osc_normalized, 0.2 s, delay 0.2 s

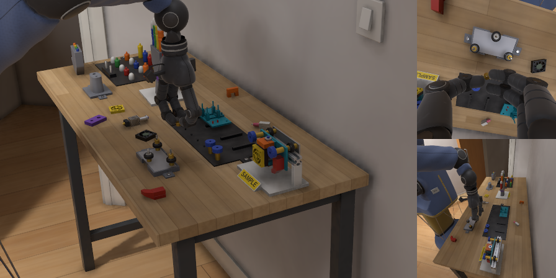R 673 -163 91, 1 0 -100, -38 92 -1, 3, tips 0 -14 158, 15 13 160, -15 10 159. Base. Camera 449 -1667 759, 17 89 -42, 98 -21 -5

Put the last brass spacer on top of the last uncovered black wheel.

[-0.159, -0.025, -0.087, 0.000, 0.000, 0.000, 1.00, 0.000, 0.000, 0.000, 0.000, 0.000, 0.000, 0.000, 0.000, 0.000, 0.000, 0.000, 0.000]
